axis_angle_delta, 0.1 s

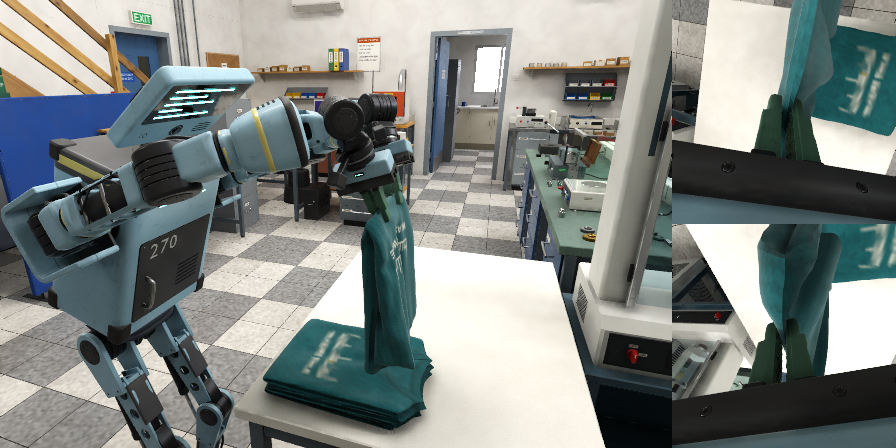R 669 -62 445, 30 30 -91, -95 -1 -31, 6. L 666 63 443, 31 -31 -90, -95 -2 -32, 7. Base. Camera 868 -827 696, -34 88 -32, 93 35 -1

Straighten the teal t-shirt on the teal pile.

right position: -1.7 -0.1 0.2; rotation: -0.43 -0.86 -0.29 0.1; gripper: 0.0
left position: -1.6 0.0 0.1; gripper: 0.0
base: 0.0 0.0 0.0
